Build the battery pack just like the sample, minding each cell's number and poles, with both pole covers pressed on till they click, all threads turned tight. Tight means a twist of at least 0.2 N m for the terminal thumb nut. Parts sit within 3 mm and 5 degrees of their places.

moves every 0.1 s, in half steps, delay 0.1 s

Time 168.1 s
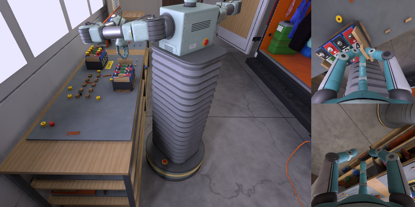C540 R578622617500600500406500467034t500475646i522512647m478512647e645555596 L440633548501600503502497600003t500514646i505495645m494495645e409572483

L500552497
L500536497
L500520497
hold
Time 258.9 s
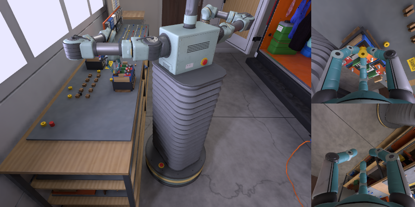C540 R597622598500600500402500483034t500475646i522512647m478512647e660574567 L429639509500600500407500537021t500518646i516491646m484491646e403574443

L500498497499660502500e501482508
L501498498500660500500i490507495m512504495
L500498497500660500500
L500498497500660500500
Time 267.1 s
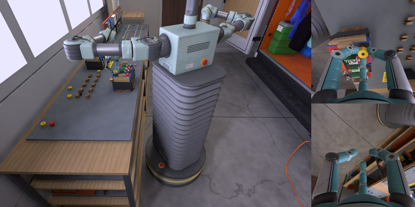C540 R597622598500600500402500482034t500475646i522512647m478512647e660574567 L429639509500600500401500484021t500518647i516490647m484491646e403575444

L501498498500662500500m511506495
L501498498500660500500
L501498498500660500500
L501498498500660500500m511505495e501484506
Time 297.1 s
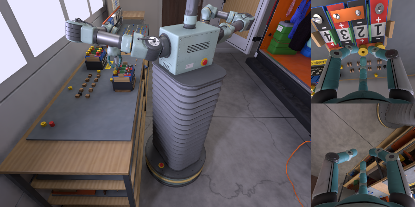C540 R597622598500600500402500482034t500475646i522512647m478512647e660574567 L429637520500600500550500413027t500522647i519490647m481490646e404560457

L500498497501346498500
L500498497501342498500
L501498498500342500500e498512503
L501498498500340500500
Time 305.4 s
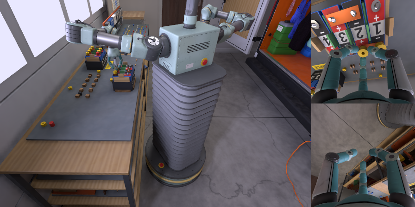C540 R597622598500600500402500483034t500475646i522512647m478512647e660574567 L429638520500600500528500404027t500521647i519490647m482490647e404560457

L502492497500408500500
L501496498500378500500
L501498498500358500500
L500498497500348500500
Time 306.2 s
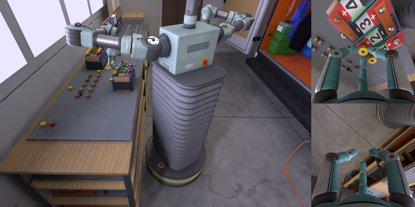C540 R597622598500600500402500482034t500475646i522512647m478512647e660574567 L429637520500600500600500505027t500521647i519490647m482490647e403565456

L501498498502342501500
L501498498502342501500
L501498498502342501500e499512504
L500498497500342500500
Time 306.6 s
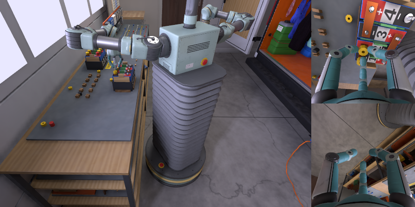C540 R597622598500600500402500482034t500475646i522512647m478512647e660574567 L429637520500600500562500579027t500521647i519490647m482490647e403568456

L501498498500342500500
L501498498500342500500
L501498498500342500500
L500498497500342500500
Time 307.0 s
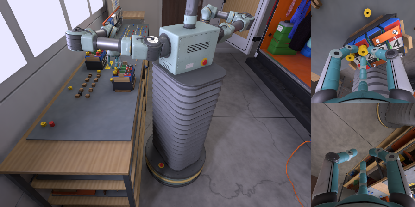C540 R597622598500600500402500483034t500475646i522512647m478512647e660574567 L429637520500600500481500598027t500521647i519490647m482490647e402570456

L500498497500342500500e499512502
L500498497502342501500
L501498498502342501500
L501498498500342500500
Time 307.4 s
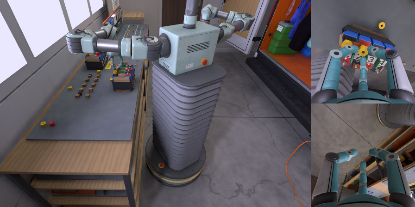C540 R597622598500600500402500483034t500475646i522512647m478512647e660574567 L429637520500600500413500550027t500521647i519490647m482490647e402573455

L501498498501342498500
L500498497500342500500
L500498497500342500500
L501498496500342500500e501514506
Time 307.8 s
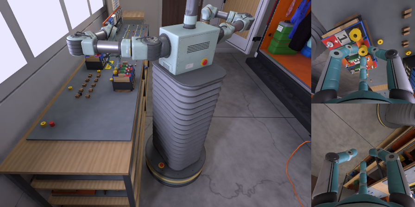C540 R597622598500600500402500483034t500475646i522512647m478512647e660574567 L429637520500600500405500467027t500521647i519490647m482490647e402576455

L501502498500350500500
L501510498500364500500
L501512498500396500500
L500510497500434500500
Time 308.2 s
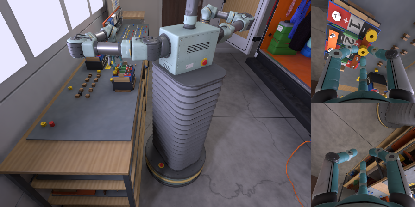C540 R597622598500600500402500482034t500475646i522512647m478512647e660574567 L429638520500600500457500410027t500521647i519490647m482490647e402579455

hold
hold
hold
hold
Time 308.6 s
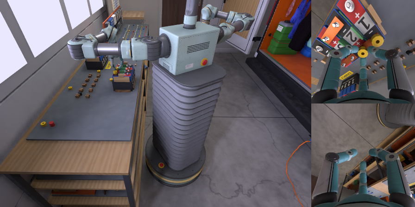C540 R597622598500600500402500482034t500475646i522512647m478512647e660574567 L429639520500600500477500403027t500521647i519490647m482490647e402580455

Lt500496500i496502500m504502500
Lt500495500i495502500
Lt500495500i495502500m505502500
Lt500498499i497501499m503501499
L501498498t500495497i493504496m507504496
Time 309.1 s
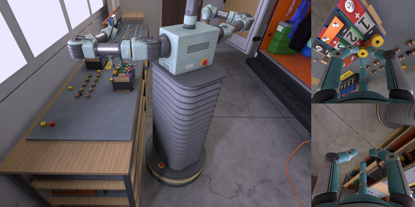C540 R597622598500600500402500483034t500475646i522512647m478512647e660574567 L429639520500600500477500403021t500518647i517491647m484491647e402580455

Lt500492496i489507494m511506494
L501498498500506500500t500491496i488507494m511507494
L501498498500534500500
L501498498500568500500
L501498498500606500500i489507494m511505494
L501496498500634500500e500480503
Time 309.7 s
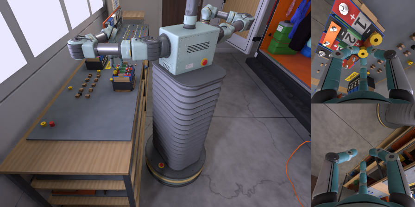C540 R597622598500600500402500482034t500475646i522512647m478512647e660574567 L429639520500600499450499413021t500518646i516490647m483492646e402579455

L501496498500650500500
L501496498500656500500
L501498498500658500500
L500496497500658500500i490508494m512504495
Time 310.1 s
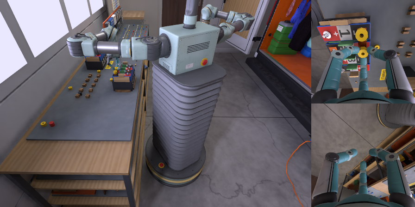C540 R597622598500600500402500483034t500475646i522512647m478512647e660574567 L429639520500600499403500477021t500518646i516491647m483492646e402576456

L500498497500658500500e500482500
L500496497501658498500
L501498496500658500500
L500498497500660500500
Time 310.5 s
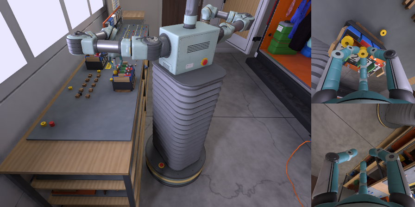C540 R597622598500600500402500483034t500475646i522512647m478512647e660574567 L429639520500600500419500559021t500518646i516491647m484492646e402573455

L501498496500660500500e502478504
L500496497500660500500
L500496497500658500500
L500496497500658500500
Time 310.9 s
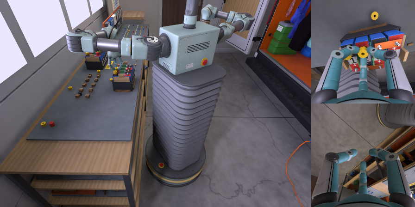C540 R597622598500600500402500483034t500475646i522512647m478512647e660574567 L429639520500600500492500600021t500518646i516491647m483492646e402570456

L500498497500658500500i491508494m513503494
L500498497500658500500
L500496497500658500500e502478504
L500496497500660500500
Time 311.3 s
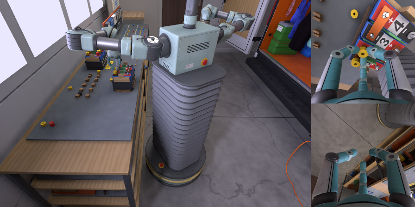C540 R597622598500600500402500483034t500475646i522512647m478512647e660574567 L429639520500600500577500564021t500518646i517491646m484491646e403568456

L498496499500660500500
L498496499500660500500m511504495
L498496499500658500500
L498496499500658500500e504478508
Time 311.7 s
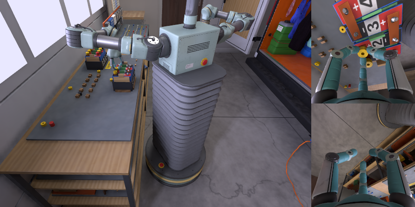C540 R597622598500600500402500482034t500475646i522512647m478512647e660574567 L429639520500600500600500493021t500518646i517491646m484491646e403565456

L498496499502658501500
L500496500502656501500
L501496498500644500500
L501496498500626500500
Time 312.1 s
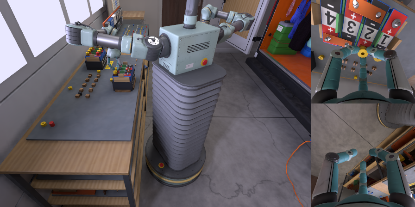C540 R597622598500600500402500482034t500475646i522512647m478512647e660574567 L429639520500600500562500421021t500518646i517491646m485491646e404562457

L501496498500586500500
L501496498500548500500
Li489507495
hold
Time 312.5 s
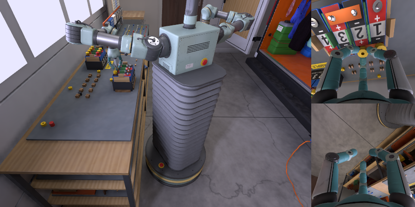C540 R597622598500600500402500482034t500475646i522512647m478512647e660574567 L429639520500600500528500404021t500518646i517491646m485491646e404561457

hold
hold
Lt500496498i494504497m505502498
Lt500499500i500500499m501500500
Lt500502500i501499500m499499500
Lt500502500i502499500m498499500
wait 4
L500494497500498500500
L500486497500494500500
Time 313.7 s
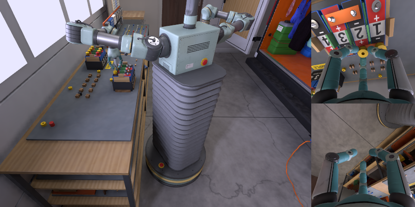C540 R597622598500600500402500483034t500475646i522512647m478512647e660574567 L429639520500600500528500404026t500521647i519490647m482490647e404561457

L500484497500474500500
L501486498500444500500e500496500
L501492498502408501500e500500503
L501496498502378501500t500501500m500499500
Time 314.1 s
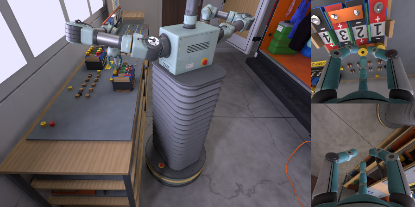C540 R597622598500600500402500483034t500475646i522512647m478512647e660574567 L429637520500600500544500410026t500521647i519490647m482490647e404561457

L501498498500358500500i500499500
L500498497501348498500
L500498497500344500500
L500498497500344500500
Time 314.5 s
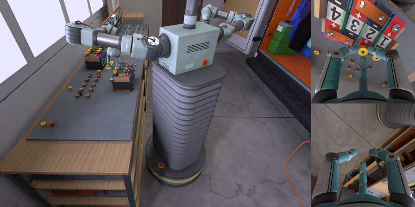C540 R597622598500600500402500483034t500475646i522512647m478512647e660574567 L429637520500600500593500464027t500522647i519489647m482489647e403563456

L501498498500344500500
L501498498502342501500e497514500
L500498497502342501500
L500498497500342500500
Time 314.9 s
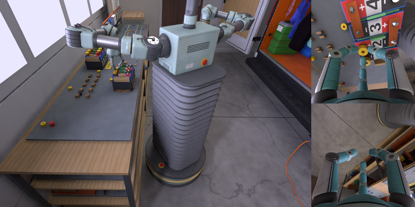C540 R597622598500600500402500482034t500475646i522512647m478512647e660574567 L429637520500600500589500546027t500522647i519489647m482489647e403566456

L500498497500342500500
L501498498500342500500
L501498498500342500500e497516500
L501498498500344500500
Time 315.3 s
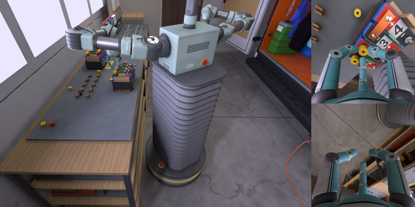C540 R597622598500600500402500482034t500475646i522512647m478512647e660574567 L429637520500600500523500597027t500522647i519489647m482489647e403569456

L500498497500344500500
L500498497502342501500
L500498497502342501500e499516502
L501498498500342500500
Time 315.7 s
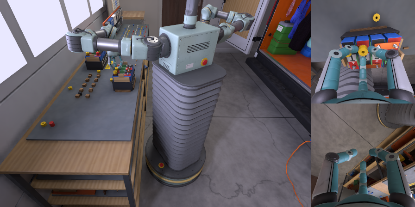C540 R597622598500600500402500482034t500475646i522512647m478512647e660574567 L429637520500600500442500581027t500522647i519489647m482489647e402572455

L501498498500342500500
L501498498500342500500
L501498498500342500500e499514504
L500498497500342500500
